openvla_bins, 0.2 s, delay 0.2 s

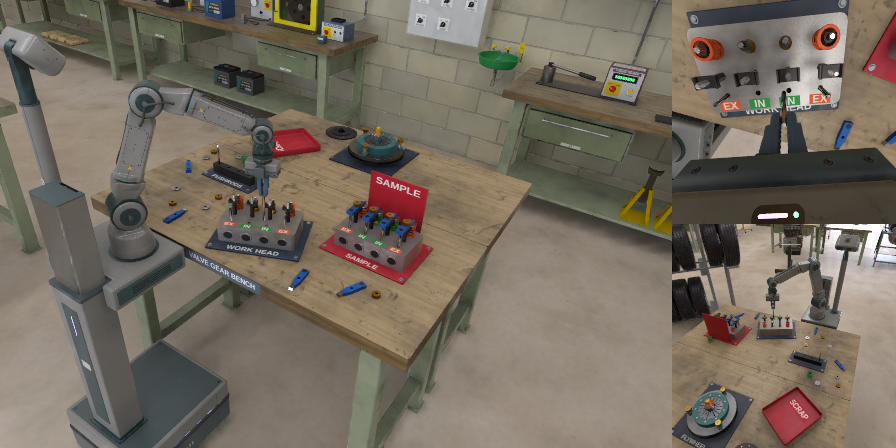R -250 -109 1723, -7 84 54, 99 14 -10, 7. Base. Camera 2050, 6 -83 -55

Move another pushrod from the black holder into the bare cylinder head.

132 134 130 128 128 128 1 128 128 128
